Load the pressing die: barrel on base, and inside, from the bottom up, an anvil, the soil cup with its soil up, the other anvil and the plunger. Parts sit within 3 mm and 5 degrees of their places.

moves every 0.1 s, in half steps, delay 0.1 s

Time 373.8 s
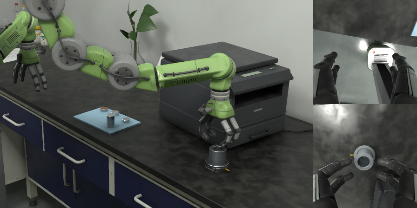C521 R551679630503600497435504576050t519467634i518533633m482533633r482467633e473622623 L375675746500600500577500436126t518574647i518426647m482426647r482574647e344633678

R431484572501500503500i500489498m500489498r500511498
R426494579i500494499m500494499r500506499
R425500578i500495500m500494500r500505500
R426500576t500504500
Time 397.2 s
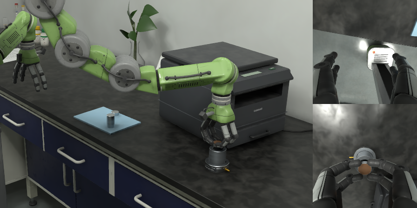C521 R553685627500600500435500576011t518486630i518513631m482512631r482488631e476622620 L375675746500600500577500436126t518574647i518426647m482426647r482574647e344633678

R497508501501500498500
R497508501
R498506499
R498504499
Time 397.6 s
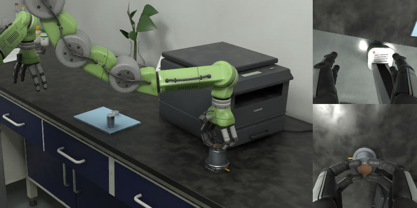C521 R553688627500600500435500576011t518486630i518513630m482512630r482488631e476623620 L375675746500600500577500436126t518574647i518426647m482426647r482574647e344633678

hold
hold
Rt500502499i500496498m500498499r500503499
Rt500501500i500499500m500499500r500501500
Rt500499500i500501500m500501500r500499500
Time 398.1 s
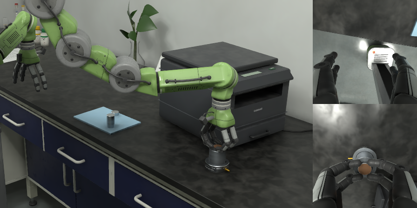C521 R553688627500600500435500576011t518486630i518513630m482512630r482488631e476623620 L375675746500600500577500436126t518574647i518426647m482426647r482574647e344633678

Rt500498500m500502500r500498500
Rt500497500i500502500m500503500r500497500
Rt500497500i500503500m500503500r500497500
Rt500496500i500505500m500504500r500495500
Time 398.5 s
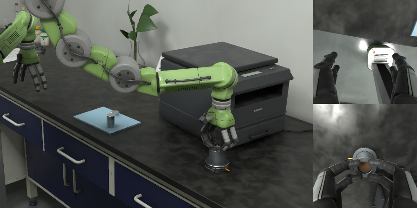C521 R553688627500600500435500576015t518483630i518514630m482514631r482486631e476623620 L375675746500600500577500436126t518574647i518426647m482426647r482574647e344633678

Rt500498500r500495500
Rr500497500
hold
hold
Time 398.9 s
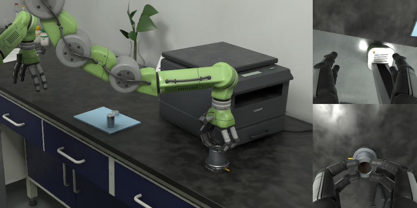C521 R553688627500600500435500576022t518481630i518519630m482517631r482482630e476623620 L375675746500600500577500436126t518574647i518426647m482426647r482574647e344633678

hold
R493480503t500499500i500501500m500502500r500498500
R486466510
R470470533m500502500
R450484553
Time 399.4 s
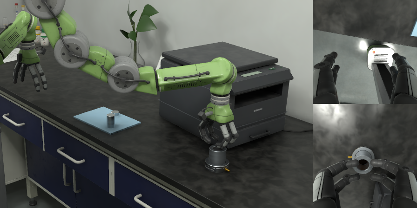C521 R551684630501600501435500576023t518480630i518520631m482519631r482480631e473624622 L375675746500600500577500436126t518574647i518426647m482426647r482574647e344633678

R438492568
R430496577
R428498580
R428500580
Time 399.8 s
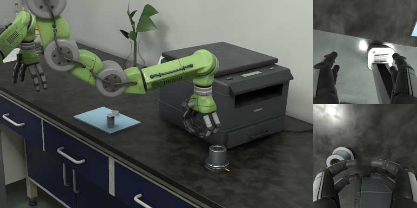C521 R536683647501600500435501576024t518480630i518520631m482520631r482480631e462630627 L375675746500600500577500436126t518574647i518426647m482426647r482574647e344633678

R428500580
R429500578
R428500580
R428498580
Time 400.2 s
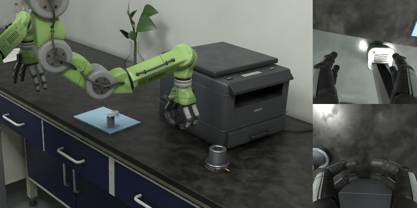C521 R521683664501600500435501576024t518480630i518520631m482520631r482480631e452633631 L375675746500600500577500436126t518574647i518426647m482426647r482574647e344633678

R429498578
R429500578
R429500578
R429500578
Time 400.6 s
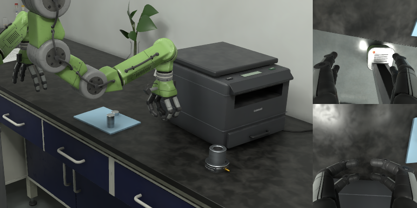C521 R506683682501600500435501576024t518480630i518520631m482520631r482480631e446635636 L374675746500600500577500436126t518574647i518426647m482426647r482574647e344633678

R429498578
R431498579
R431498579
R429498578
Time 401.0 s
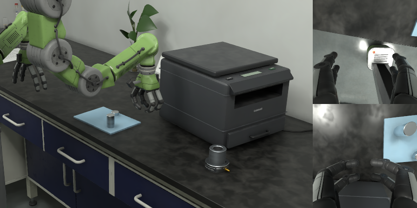C521 R491683700501600500435501576024t518480630i518520631m482520631r482480631e442635642 L374675746500600500577500436126t518574647i518426647m482426647r482574647e344633678

R429498578
R430498577
R430498577
R432500578
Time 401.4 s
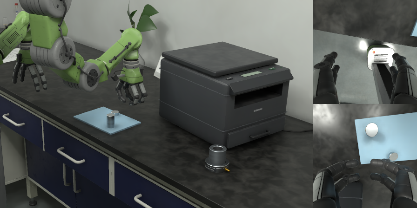C521 R476683718501600500435501576024t518480630i518520631m482520631r482480631e439633651 L374675746500600500577500436126t518574647i518426647m482426647r482574647e344633678

R435506573
R444516562
R461534544
R476548527
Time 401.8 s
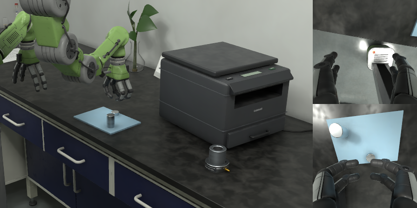C521 R464687732501600499435501576024t518480630i518520631m482520631r482480631e437631660 L374675747500600500577500436126t518574647i518426647m482426647r482574647e344633678

R488546511
R497536501
R502520497
R502504497
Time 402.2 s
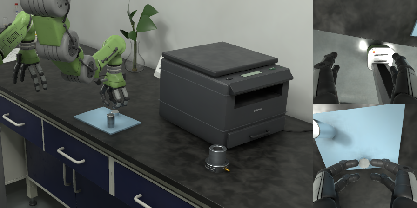C521 R462695734500600500435500576024t518480630i518520631m482520631r482480631e436632661 L374675746500600500577500436126t518574647i518426647m482426647r482574647e344633678

hold
hold
hold
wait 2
R502500497
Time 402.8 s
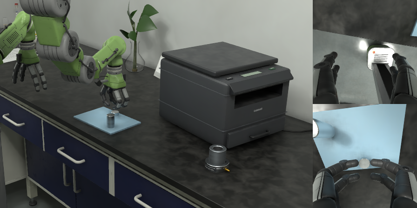C521 R462695734500600500435500576024t518480630i518520631m482520631r482480631e436632660 L374675746500600500577500436126t518574647i518426647m482426647r482574647e344633678

R503500495
hold
R499498497
hold
R499500497
R501510498
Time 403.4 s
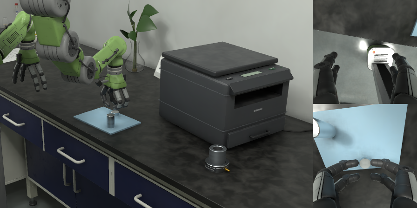C521 R463695733500600500435500576024t518480630i518520631m482520631r482480631e436632660 L374675746500600500577500436126t518574647i518426647m482426647r482574647e344633678

R501522498499500502500
R500524500
R499522497
R499518497
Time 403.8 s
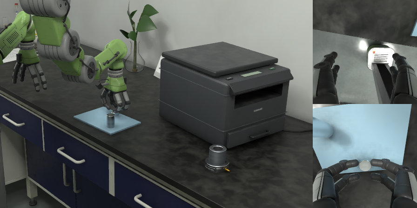C521 R463700733500600500435500576024t518480630i518520631m482520631r482480631e437632661 L374675746500600500577500436126t518574647i518426647m482426647r482574647e344633678

R499512497
R499506497
hold
hold
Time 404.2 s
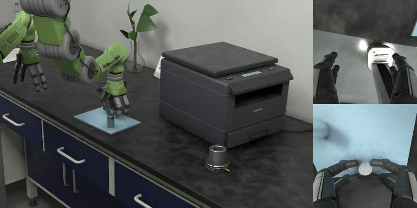C521 R463702733500600500435500576024t518480630i518520631m482520631r482480631e437632661 L374675746500600500577500436126t518574647i518426647m482426647r482574647e344633678

Rt500503500i500497500m500497500r500503500
Rt500506500i500495500m500495500r500505500
Rm500495500
Ri500495500m500495500r500505500
Rt500502500i500495500m500495500r500505500
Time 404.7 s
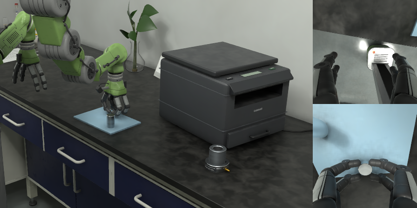C521 R463702733500600500435500576013t518486630i518515631m482515631r482485631e437632661 L374675746500600500577500436126t518574647i518426647m482426647r482574647e344633678

Rt500502500
Rt500503500i500501500m500500499
Rt500500499i500498499m500498499r500502499
Rt500501498i500494497m500494497r500505497
Rt500503497i500490495m500490495r500508495
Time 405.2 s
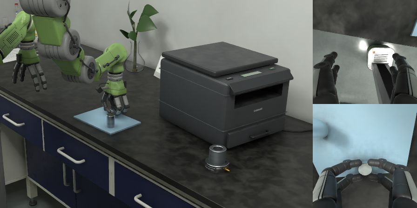C521 R463702733500600500435500576011t518487630i518514631m482513631r482488631e437632661 L374675746500600500577500436126t518574647i518426647m482426647r482574647e344633678

hold
hold
R499480497i500492496m500492496
R499460497
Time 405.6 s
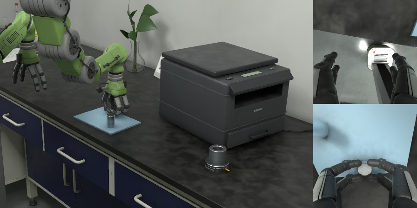C521 R463702733500600500435500576010t518486630i518513631m482512631r482487631e437632661 L374675746500600500577500436126t518574647i518426647m482426647r482574647e344633678

R502436497
R506420490
R526424469
R546440446
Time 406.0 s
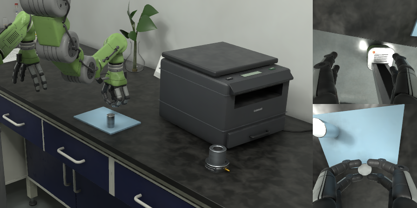C521 R464688732500600501435499576010t518486630i518513631m482512631r482487631e437632658 L374675746500600500577500436126t518574647i518426647m482426647r482574647e344633678

R559466429
R570486419
R572498416
R572500416
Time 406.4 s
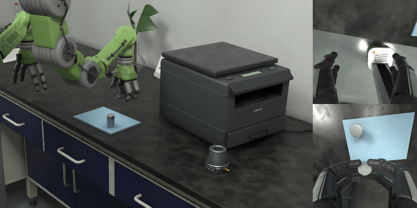C521 R477682716499600501435499576010t518486630i518513631m482512631r482487631e440634649 L374675746500600500577500436126t518574647i518426647m482426647r482574647e344633678

R572500416
R572498416
R571500414
R571500414
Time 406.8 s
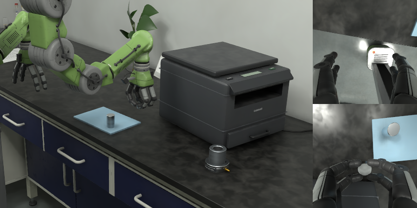C521 R493682698499600501435499576010t518486630i518513631m482512631r482487631e443635640 L374675746500600500577500436126t518574647i518426647m482426647r482574647e344633678

R572498416
R571498417
R569498416
R569498416
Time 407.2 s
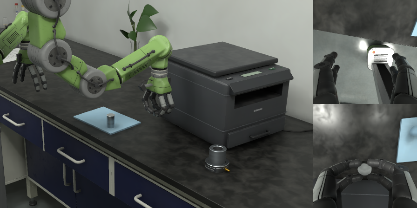C521 R508682680499600501435499576010t518486630i518513631m482512631r482487631e448634635 L375675746500600500577500436126t518574647i518426647m482426647r482574647e344633678

R569498416
R569498416
R568498418
R568498418
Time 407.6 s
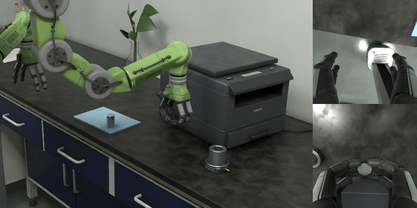C521 R524682661499600500435499576010t518486630i518513631m482512631r482487631e456632630 L375675746500600500577500436126t518574647i518426647m482426647r482574647e344633678

R568498418
R568498418499500497500
R568496418
R567496420
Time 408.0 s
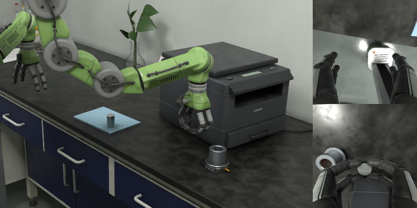C521 R539682643499600500435499576010t518486630i518513631m482512631r482487631e467628625 L375675746500600500577500436126t518574647i518426647m482426647r482574647e344633678

R559496429
R549498441
R533504459
R518508476
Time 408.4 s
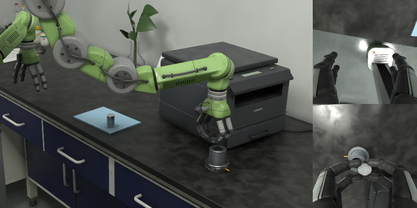C521 R552682628499600500435499576010t518486630i518513631m482512631r482487631e476623621 L375675746500600500577500436126t518574647i518426647m482426647r482574647e344633678

R505506492
hold
hold
hold
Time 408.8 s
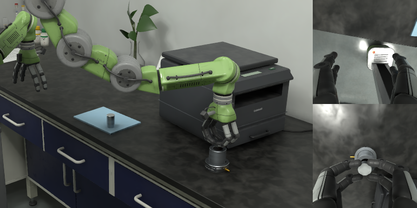C521 R554684626499600500435500576010t518486630i518513631m482512631r482487631e477622620 L375675746500600500577500436126t518574647i518426647m482426647r482574647e344633678

hold
hold
hold
R494496501
hold
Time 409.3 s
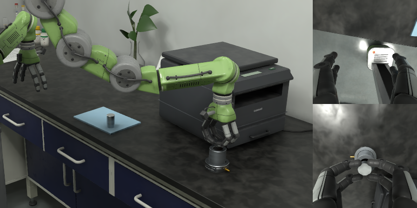C521 R554684627500600500435500576010t518486630i518513631m482512631r482487631e477623620 L375675746500600500577500436126t518574647i518426647m482426647r482574647e344633678

hold
hold
R497506501
R496514502
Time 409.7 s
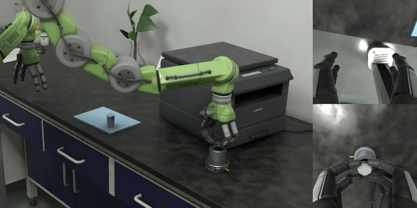C521 R553684627500600500435500576010t518486630i518513631m482512631r482487631e476623620 L375675746500600500577500436126t518574647i518426647m482426647r482574647e344633678

R497512501
R497508501
R497510501
R497508501
